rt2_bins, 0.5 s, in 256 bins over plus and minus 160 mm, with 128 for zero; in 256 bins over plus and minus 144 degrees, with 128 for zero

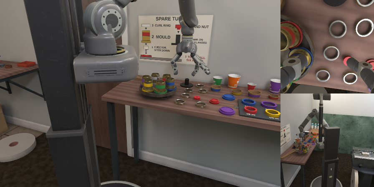R 467 354 140, 1 0 -100, 94 -35 0, 76, tips 0 -51 176, 30 124 157, 0 48 178, -30 125 157. Base. Camera 115 -693 458, 8 92 -39, 100 -9 -1

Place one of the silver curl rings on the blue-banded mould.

0 218 137 67 128 128 110 127 128 128 128 128 129 127 128 128 128 128 128 128 128 128 128
